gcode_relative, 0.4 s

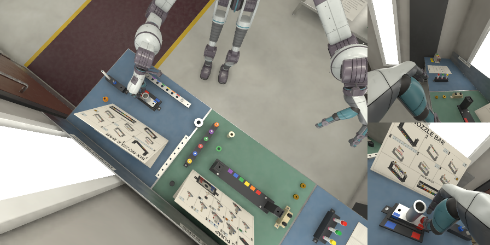R 689 -430 931, 1 -2 -100, 88 -47 2, 6, tips 21 39 153, 24 77 155, 9 54 90. L 743 484 1238, 62 -16 -77, -26 -97 0, 119, tips 21 14 152, 30 -130 154, 6 -130 154. Base. Camera 990 -75 2014, -18 -6 -98, -25 97 -1

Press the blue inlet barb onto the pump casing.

T1 G91 G1 X-21.0 Y-76.5 Z25.9 A0.6 B0.5 C-3.2 S6.1
T1 M100 (middle) 0.0 -0.2 1.6
